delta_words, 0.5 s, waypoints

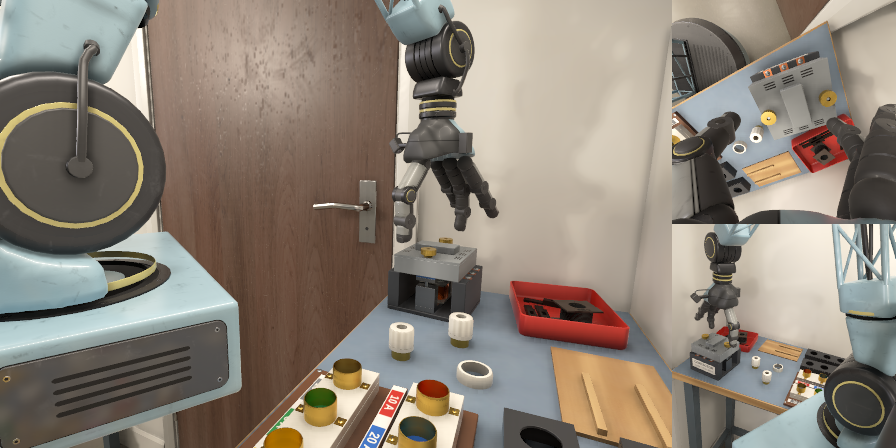R 172 107 636, 2 100 1, 82 -3 57, 120, tips 0 -72 176, 30 121 160, 0 71 178, -30 125 157. Camera 264, 0 17 99, 100 0 0

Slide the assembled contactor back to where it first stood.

R right 5 down 3 away 8 ccw 45 open 1t500499500i500505496m500501500r500500500
